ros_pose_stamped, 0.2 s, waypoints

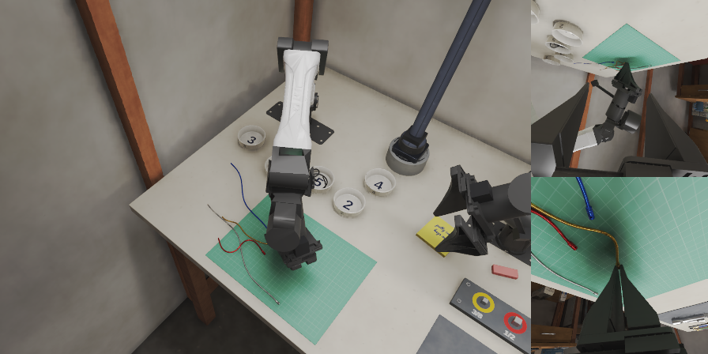R 424 -55 22, 14 30 -94, -89 45 1, 4. L 257 169 157, 37 -68 -63, 88 48 0, 75. Camera 777 185 831, -47 -40 -78, -65 76 -1
right_pose: {position: {x: 0.4238, y: -0.0554, z: 0.0217}, orientation: {x: -0.515, y: 0.840, z: 0.093, w: 0.142}}
right_gripper: {position: 0.0035}
left_pose: {position: {x: 0.2575, y: 0.1693, z: 0.1571}, orientation: {x: 0.463, y: 0.776, z: -0.218, w: 0.368}}
left_gripper: {position: 0.0750}

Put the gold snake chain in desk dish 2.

right_pose: {position: {x: 0.4125, y: -0.0598, z: 0.0736}, orientation: {x: -0.499, y: 0.849, z: 0.080, w: 0.158}}
right_gripper: {position: 0.0000}
left_pose: {position: {x: 0.2574, y: 0.1691, z: 0.1569}, orientation: {x: 0.464, y: 0.776, z: -0.218, w: 0.368}}
